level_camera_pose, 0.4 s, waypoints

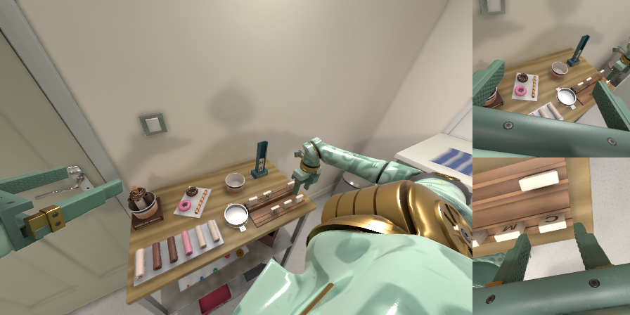R 286 526 475, 1 100 0, 90 -1 44, 54. L -239 176 175, 28 34 90, 96 -3 -28, 110. Base. Camera 616, 0 59 80, 100 0 0
R571632369501600500590499544054 L440544294528534590596497472110 B500500500

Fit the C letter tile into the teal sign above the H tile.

R572642368501600500590499545054
